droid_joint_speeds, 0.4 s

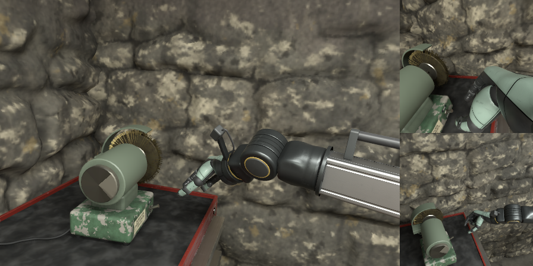R joints -73 94 85 162 -29 -43 96, 326 789 1074, -8 73 -68, 99 10 0, 21, tips 15 22 124, 15 71 125, 6 44 75, -10 40 66. Torso joints 651. Camera -298 611 1344, 95 23 -21, 25 -96 7

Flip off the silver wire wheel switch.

[-0.05, -0.11, 0.048, 0.045, -0.11, 0.07, 0.14, 0.78, 0.000, 0.000, 0.000, 0.000, 0.000, 0.000, 0.000, 0.000, 0.000, 0.000, 0.000, 0.000, 0.000]
